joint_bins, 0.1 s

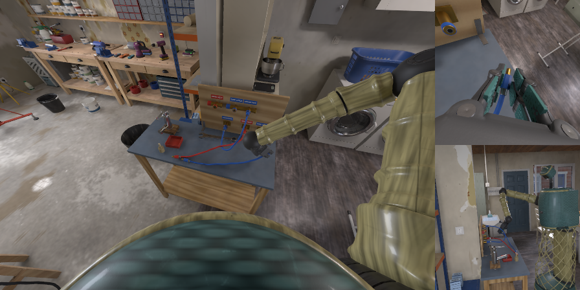R joints 113 35 38 124 -118 -82 -28, 648 -285 973, 32 -56 -76, -87 -50 0, 19. Torso joints 777. Head 0 49. Camera 129 -1 1623, 66 0 -75, 0 -100 0

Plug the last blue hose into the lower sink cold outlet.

130 128 126 128 121 134 118 0 128 128 128
